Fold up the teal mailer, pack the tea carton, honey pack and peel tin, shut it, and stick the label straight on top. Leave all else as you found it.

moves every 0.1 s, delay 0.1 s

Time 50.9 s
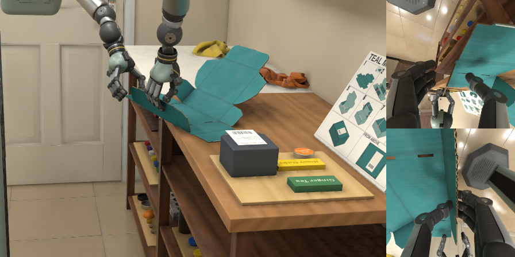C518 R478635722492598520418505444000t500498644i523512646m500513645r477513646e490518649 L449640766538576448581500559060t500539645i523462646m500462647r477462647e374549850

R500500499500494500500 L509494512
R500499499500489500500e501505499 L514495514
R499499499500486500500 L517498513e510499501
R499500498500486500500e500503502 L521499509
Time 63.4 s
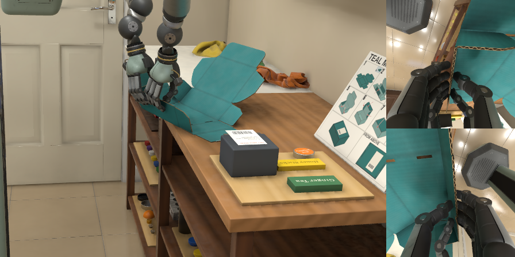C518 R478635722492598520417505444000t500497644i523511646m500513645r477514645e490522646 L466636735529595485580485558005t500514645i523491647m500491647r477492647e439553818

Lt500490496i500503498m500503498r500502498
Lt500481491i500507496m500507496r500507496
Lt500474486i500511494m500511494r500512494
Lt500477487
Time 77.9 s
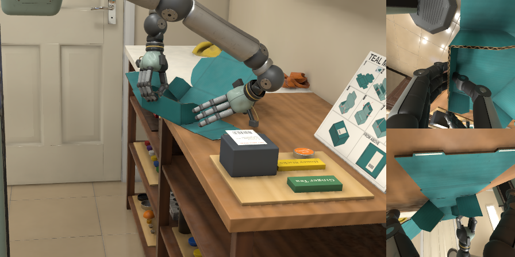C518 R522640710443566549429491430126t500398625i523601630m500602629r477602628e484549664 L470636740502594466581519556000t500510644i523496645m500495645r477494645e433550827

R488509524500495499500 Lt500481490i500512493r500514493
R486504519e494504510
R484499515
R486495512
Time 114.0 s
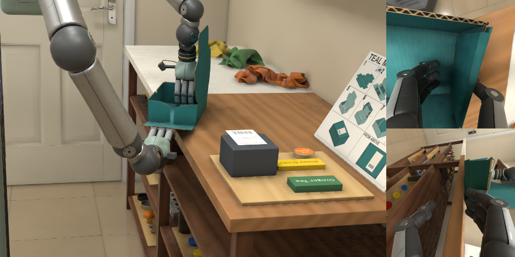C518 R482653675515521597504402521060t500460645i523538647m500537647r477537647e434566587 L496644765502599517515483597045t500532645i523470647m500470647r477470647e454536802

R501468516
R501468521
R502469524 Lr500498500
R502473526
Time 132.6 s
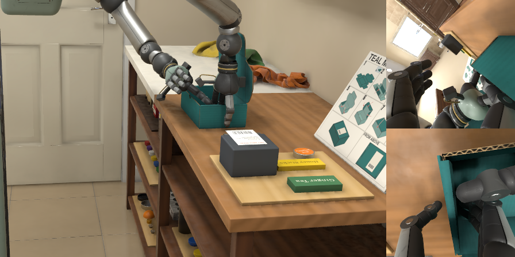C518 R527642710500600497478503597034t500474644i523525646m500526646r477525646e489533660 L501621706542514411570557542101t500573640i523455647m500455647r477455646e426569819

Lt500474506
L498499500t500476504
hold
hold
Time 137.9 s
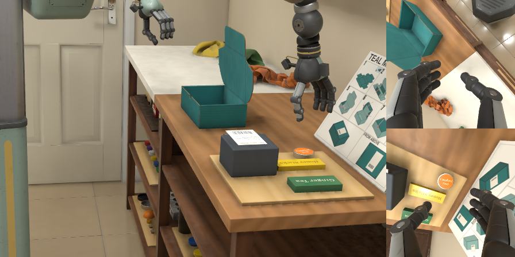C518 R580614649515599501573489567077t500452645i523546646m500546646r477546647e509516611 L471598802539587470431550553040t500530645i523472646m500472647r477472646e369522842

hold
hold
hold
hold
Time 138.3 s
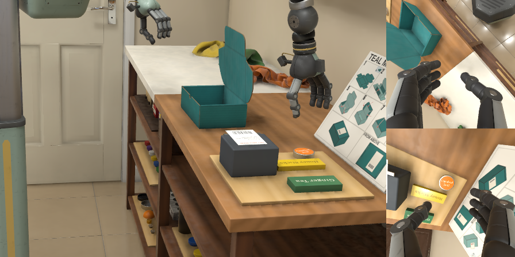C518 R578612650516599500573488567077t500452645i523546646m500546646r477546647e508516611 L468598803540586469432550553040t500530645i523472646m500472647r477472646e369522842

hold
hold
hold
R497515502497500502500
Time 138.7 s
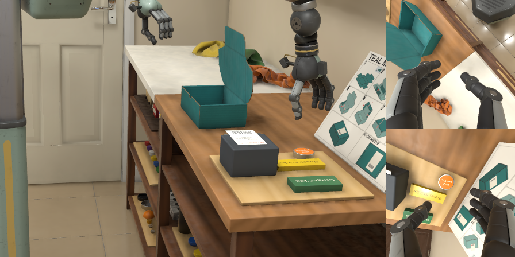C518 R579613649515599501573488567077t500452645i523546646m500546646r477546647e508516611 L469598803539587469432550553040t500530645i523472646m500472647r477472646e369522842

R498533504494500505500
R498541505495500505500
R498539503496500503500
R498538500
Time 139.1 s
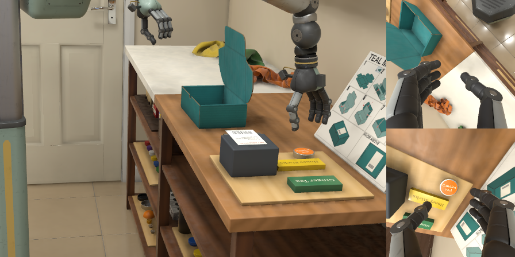C518 R578624651510599495574496567077t500452645i523546646m500546646r477546647e512522620 L469598803540587469432550553040t500530645i523472646m500472647r477472646e369522842

R498535499
R497527499
R498516499
R500511500
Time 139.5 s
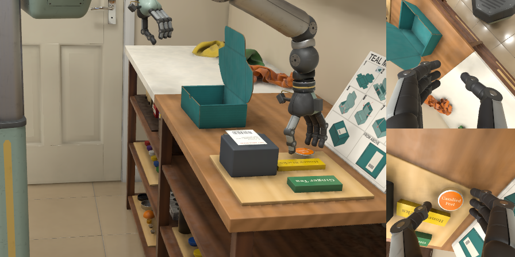C518 R578640651508599493574499568077t500452645i523546646m500546646r477546647e513531626 L469598803540587470432550553040t500530645i523472646m500472647r477472646e369522842

R500509500
R499505500
hold
hold
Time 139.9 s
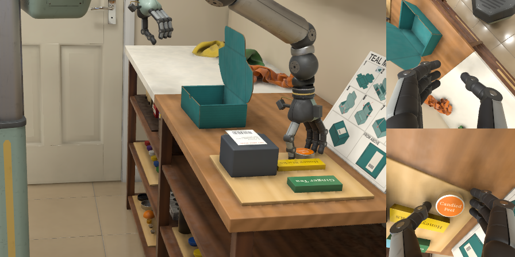C518 R578643651508599493574499567077t500452644i523546646m500546646r477546647e514533628 L469598803540587469432550553040t500530645i523472646m500472647r477472646e369522842

Rt500500501
Rt500503501i500498500m500498500r500498500
R498500499t500506500i500494500m500494500r500495500
R498498499t500510500i500491500m500491500r500491500
Rt500511500i500489500m500489500r500489500
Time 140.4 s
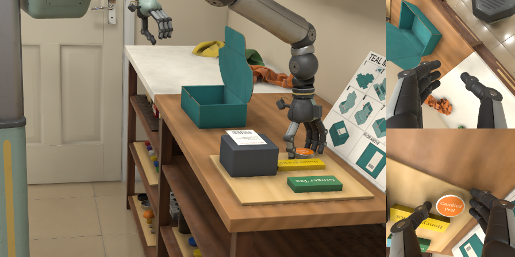C518 R578643651508599492574499568074t500453645i523545646m500545646r477545647e514533629 L469598803540587469432550553040t500530645i523472646m500472647r477472646e369522842

Rt500512500i500488500m500489500r500488500
Rt500511500i500488500m500488500r500488500
R499500498t500512500i500488500m500488500r500488500
Rt500499500i500489500m500501500r500494500
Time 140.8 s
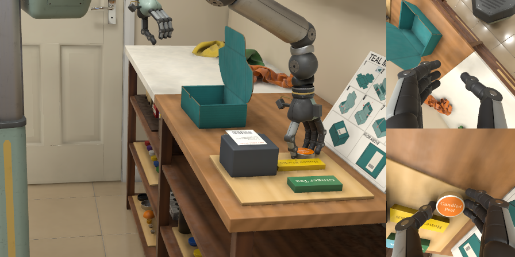C518 R578643651509599493574498568053t500464645i523534647m500534647r477532647e513533628 L469598803540587469432550553040t500530645i523472646m500472647r477472646e369522842

R499501499i500495500r500501500
Ri500495500r500501499
Rt500501499i500499500m500499499r500498499
Rt500508498i500497499m500496499r500494499
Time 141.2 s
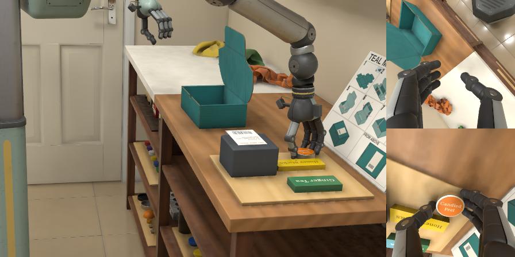C518 R578643651509599493574498568055t500462645i523527647m500535647r477530647e513533628 L469598803540587469432550553040t500530645i523472646m500472647r477472646e369522842

Rt500514498i500494499m500493499r500492499
Rt500517497i500492498m500491499r500491498
Rr500490498
Ri500494499m500489499r500488498
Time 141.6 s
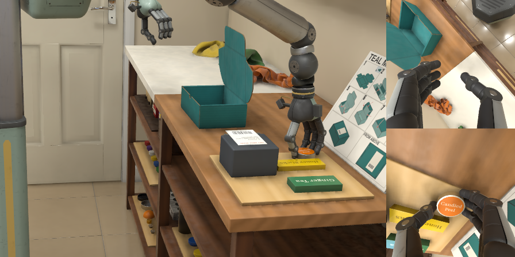C518 R578643651509599494574498568051t500466645i523523645m500535646r477529647e513533628 L469598803540587469432550553040t500530645i523472646m500472647r477472646e369522842

Ri500496500
R498496498e502497504
R498472498i500497500m500489498e503482496
R497446501501498500500e500467484
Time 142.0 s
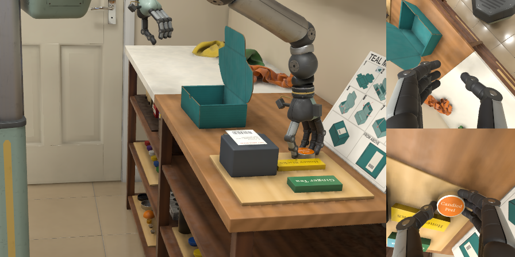C518 R577641650508599493574499568051t500465645i523522646m500534647r477529647e513532627 L469598803540587469432550553040t500530645i523472646m500472647r477472646e369522842

R489435507502486499500e494464472
R479441514504474497500e489468463
R465463526505469495500
R453484537505468495500
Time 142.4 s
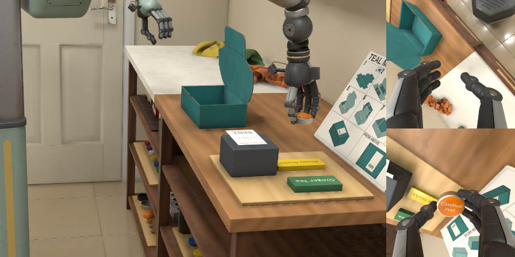C518 R572616656514599500554492584051t500465645i523522646m500534647r477529647e510518614 L469598803540587469432550553040t500530645i523472646m500472647r477472646e369521842

R448496542505468495500
R449498543504468494500
R448500543502469495500e500498501
R448500545500470497500e507495514
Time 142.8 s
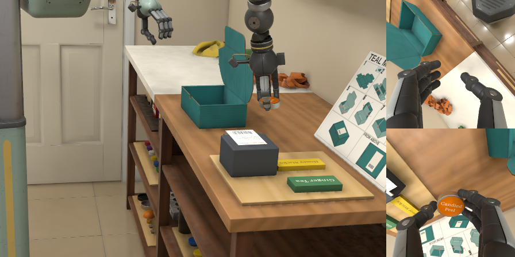C518 R551614675519597514506484599051t500465645i523522646m500534647r477529647e505516604 L469598803539587469432550553040t500530645i523472646m500472647r477472646e369521842

R451500546497475499500
R453500550495482502500
R457502553493491503500
R461502555493497503500e518496574
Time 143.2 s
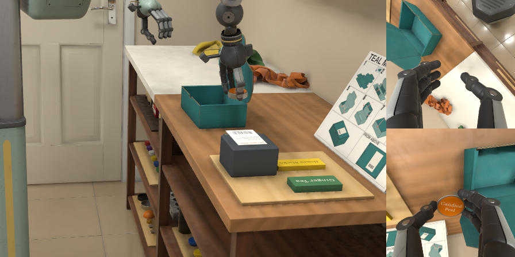C518 R530615697514598514474490596051t500465645i523522646m500534647r477529647e511515616 L469598803540587470432550553040t500530645i523472646m500472647r477472646e369522842

R463503556493500503500e512497578
R463503556493500502500e504502580 Le502499500
R463507555e497506573
R466514551
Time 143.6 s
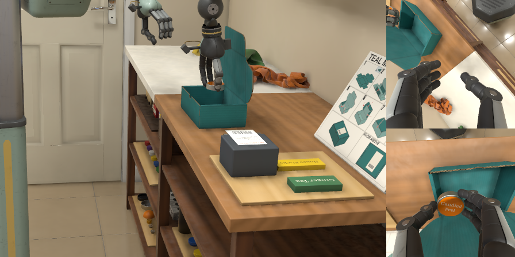C518 R515617723510599504473499596051t500465645i523522646m500534647r477529647e517514649 L469599803539587469432550553040t500530645i523472646m500472647r477472646e369521842

R480532535
R494552517
R501552505
R502541499501500500500e495524509
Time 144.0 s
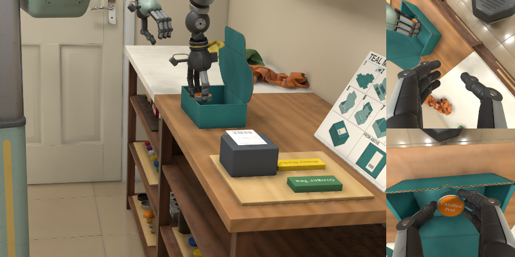C518 R508634737510599503473499596051t500465645i523522646m500534647r477529647e515524670 L469598803540587469432550553040t500530645i523472646m500472647r477472646e369521842

R501527498
R500515498
R499506498
hold
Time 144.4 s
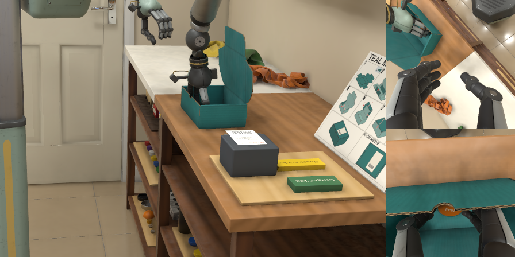C518 R509644737510599504473499596051t500465645i523522646m500534647r477529647e513532672 L469598803540587469432550553040t500530645i523472646m500472647r477472646e369521842

hold
R500500499
Rt500511498i500499500m500492499r500491498
R500500498t500504500m500497500r500497500
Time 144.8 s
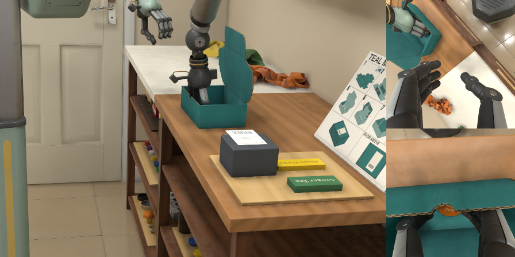C518 R509644737510599504473498596051t500465645i523522646m500534647r477529647e513532672 L469598803540587469432550553040t500530645i523472646m500472647r477472646e369521842

Rt500499500i500501500m500501500r500501500
hold
Ri500502500m500501500r500501500
Rt500499500m500501500r500501500
Rt500497500i500504501m500503500r500503500
Rt500493500i500512501m500507500r500509500
Rt500493500i500519501r500510500
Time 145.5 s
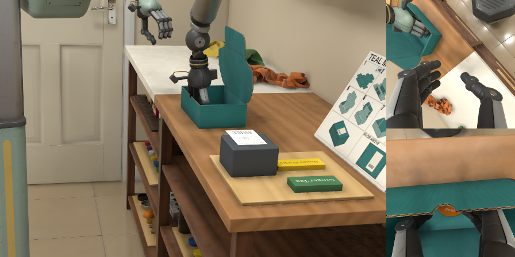C518 R509644737510599504473498596057t500462645i523523646m500537647r477532647e513532672 L469598803540587469432550553040t500530645i523472646m500472647r477472646e369521842

Rt500496500i500523501m500504500
Rt500499500i500520500m500500499r500503499
Rt500501500i500516500m500498500
Ri500510499
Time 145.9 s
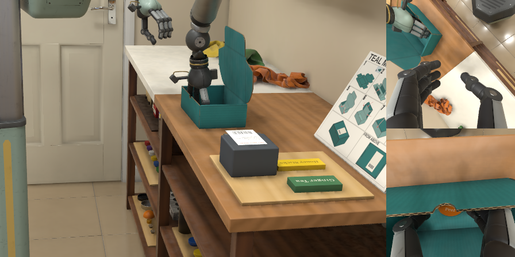C518 R509644737510599504473498596066t500457645i523544646m500541647r477540647e513532672 L469598803540587469432550553040t500530645i523472646m500472647r477472646e369521842

Ri500504500m500499500
Ri500501500
R500499498i500497500
Ri500495500
R500500498i500493501
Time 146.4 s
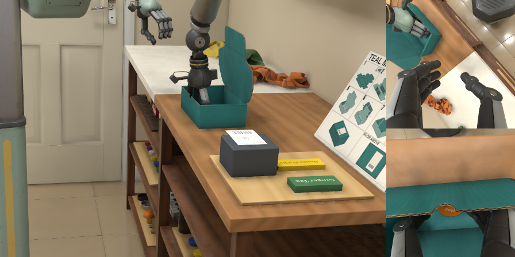C518 R509644737510599504473498596064t500458645i523548646m500540647r477540646e513532672 L469598803540587469432550553040t500530645i523472646m500472647r477472646e369521842

R500500498i500492501
R500500497i500492501
Ri500491500
Ri500492500
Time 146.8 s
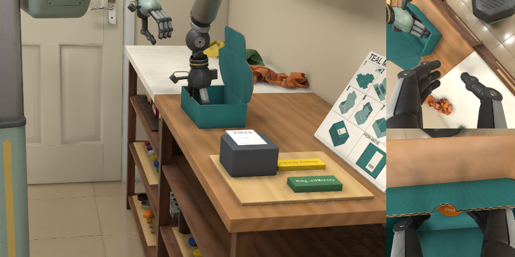C518 R509644737510599505473498596064t500458645i523544647m500540647r477540646e513532672 L469598803540587469432550553040t500530645i523472646m500472647r477472646e369521842

Ri500492500
hold
hold
R502476498
R504452497
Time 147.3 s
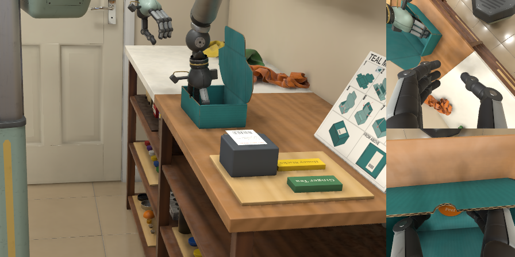C518 R509644736509599504473498596064t500458645i523538647m500540647r477540646e513532671 L469598803540587469432550553040t500530645i523472646m500472647r477472646e369521842

R505439494i500502500e506463489
R508442484t500499500i500505500m500502500r500501500e506463481 Le502499501
R518459466t500496500i500509500m500505500r500505500e507471463
R528481449t500492500i500511500m500509500r500508500
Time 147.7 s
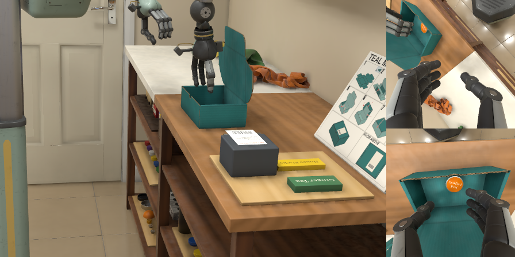C518 R513619732510599505473498596065t500458645i523539647m500540647r477540646e516518664 L469598803540587469432550553040t500530645i523472646m500472647r477472646e369521842

R534491441501500500500t500489500i500512500m500511500r500511500
R534495439503500500500t500488500i500512500m500512500r500512500
R533496439504500499500t500488500i500511500m500511500r500512500e492497430
R532497440504500498500t500487500i500511500m500511500r500512500e487498435
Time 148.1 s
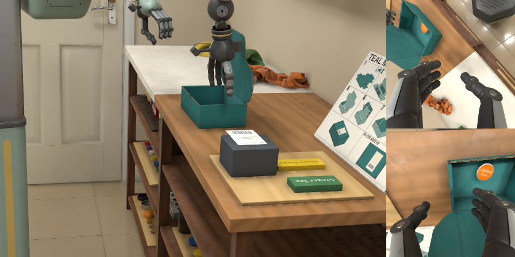C518 R526615706511599508473495596089t500447645i523553647m500553647r477553647e516514637 L469598803540587469432550553040t500530645i523472646m500472647r477472646e369521842

R531498440504501497500t500488500i500511500m500511500r500511500e482502437 Le502501501
R531499439504505497500t500488500i500512500m500511500r500511500e477504441
R530501438503520499500t500488499m500508500r500508500e477505451
R530500440503535502500t500489499i500511499m500510499r500510499
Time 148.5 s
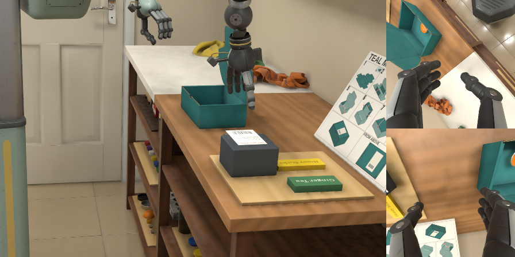C518 R539615679515598513480490597116t500433646i523567647m500567647r477567647e507514608 L469598803540587469432550553040t500530645i523472646m500472647r477472646e369522842

R530501440503541503500t500488496i500511496m500512496r500512496
R530502440504542502500t500491496i500510496m500511496r500510496
R529501440504542501500t500493497
R529501439504543501500t500495498
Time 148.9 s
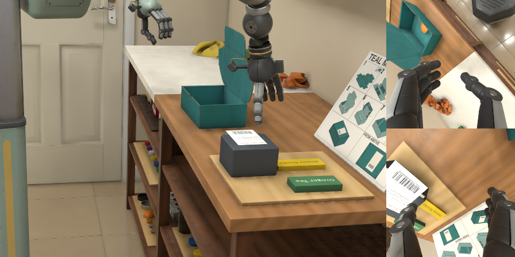C518 R552616652518598508540485590126t500421643i523579644m500579644r477579644e497517593 L469598803540587469432550553040t500530645i523472646m500472647r477472646e369522842

R530501440503543502500e492500492
R530501440502542503500e500499500
R530500441501540502500e504502504
R529501441500536502500e507502509
